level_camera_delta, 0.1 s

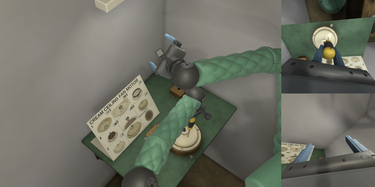R 38 775 782, -36 31 88, 52 -72 46, 110. L 195 1240 751, 1 100 0, -85 1 -53, 31. Camera 2392, -4 80 60, 100 4 0

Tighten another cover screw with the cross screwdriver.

R500500500 L490506487499449501489
